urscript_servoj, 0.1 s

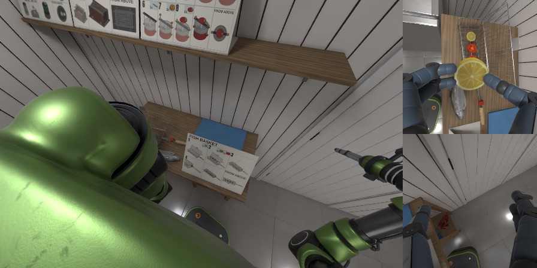R joints 21 23 122 49 -104 94, 626 -319 1333, 66 -11 -74, -17 -99 0, 126, tips 0 -75 146, 12 74 147, -12 74 147. L joints 85 4 129 43 -86 114, 209 684 1233, 14 51 -85, 95 16 25, 38, tips 0 28 129, 12 -27 131, -12 -27 131. Torso joints 827. Base. Camera 90 45 1822, 46 35 -82, 60 -80 0
servoj([0.3586, 0.4071, 2.1245, 0.8498, -1.8187, 1.6398]) # right
rq_move(0) # right
set_thumb([0.000, -0.075, 0.146]) # right
set_index([0.012, 0.074, 0.147]) # right
set_middle([-0.012, 0.074, 0.147]) # right
servoj([1.4877, 0.0725, 2.2578, 0.7490, -1.5096, 1.9834]) # left
rq_move(178) # left
set_thumb([0.000, 0.028, 0.129]) # left
set_index([0.012, -0.027, 0.131]) # left
set_middle([-0.012, -0.027, 0.131]) # left
set_torso([0.827])
set_base([0.000, 0.000, 0.0000])

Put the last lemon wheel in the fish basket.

servoj([0.3576, 0.4075, 2.1233, 0.8488, -1.8181, 1.6396]) # right
servoj([1.4260, 0.0668, 2.1294, 0.7932, -1.5052, 1.8127]) # left
rq_move(207) # left
set_thumb([0.000, 0.022, 0.126]) # left
set_index([0.012, -0.022, 0.129]) # left
set_middle([-0.012, -0.023, 0.129]) # left
set_base([0.000, 0.000, 0.0002])
